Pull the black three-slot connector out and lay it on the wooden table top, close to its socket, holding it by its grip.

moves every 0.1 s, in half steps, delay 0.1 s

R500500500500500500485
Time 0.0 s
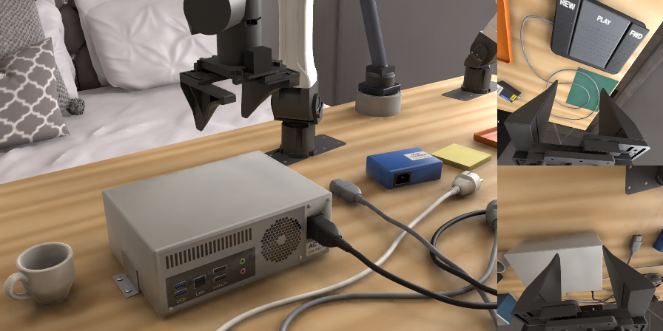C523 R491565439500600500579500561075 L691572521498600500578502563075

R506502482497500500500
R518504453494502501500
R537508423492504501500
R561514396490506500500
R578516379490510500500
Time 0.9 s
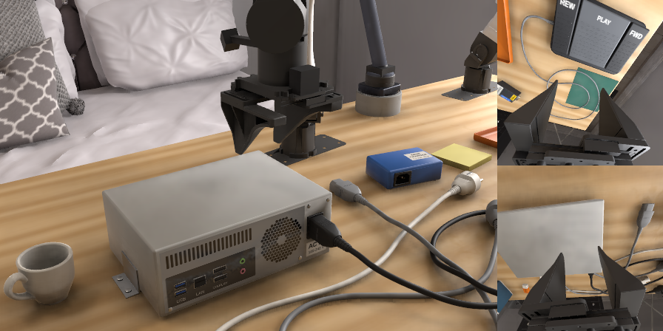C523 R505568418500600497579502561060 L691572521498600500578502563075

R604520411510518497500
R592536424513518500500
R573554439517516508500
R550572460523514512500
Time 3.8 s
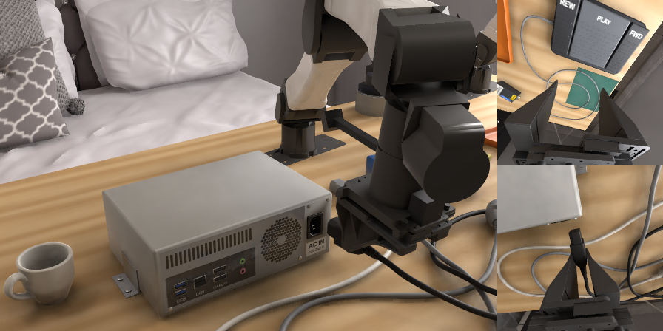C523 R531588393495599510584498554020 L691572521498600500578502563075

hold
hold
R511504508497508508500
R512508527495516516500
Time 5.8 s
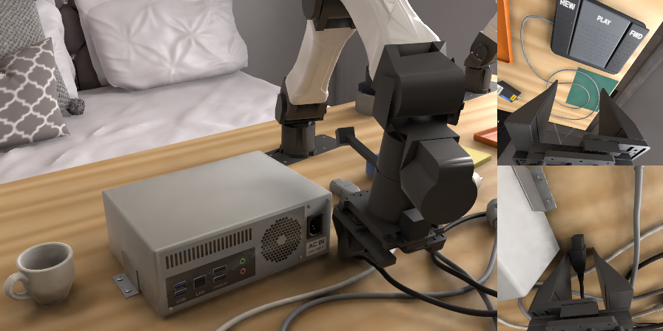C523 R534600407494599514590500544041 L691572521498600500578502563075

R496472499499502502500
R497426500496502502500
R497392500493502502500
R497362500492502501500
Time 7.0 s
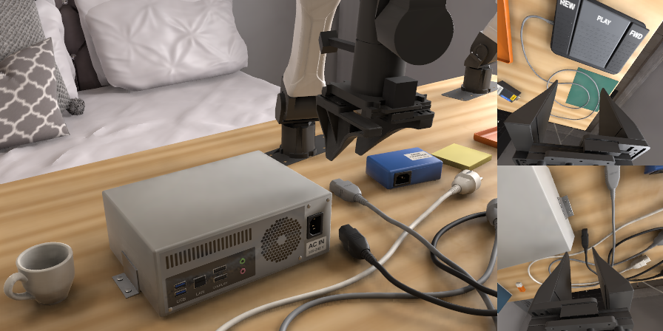C523 R530568414497600500590502543041 L691572521498600500578502563075

hold
hold
hold
hold
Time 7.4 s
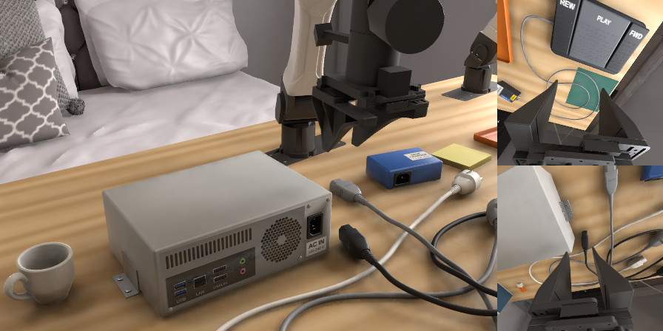C523 R529566416499600500590501544041 L691572521498600500578502563075

hold
hold
hold
hold
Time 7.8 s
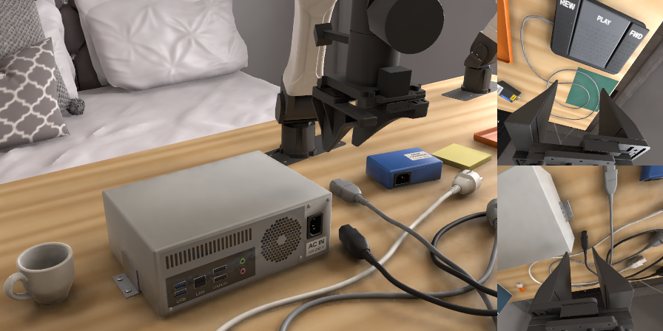C523 R529566416499600501590501544041 L691572521498600500578502563075

hold
hold
hold
hold
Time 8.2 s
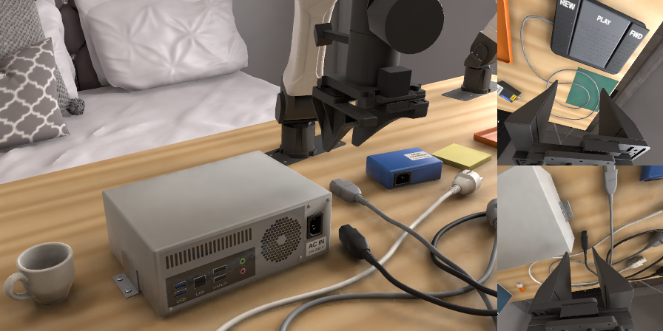C523 R529566416499600501590500544041 L691572521498600500578502563075

done
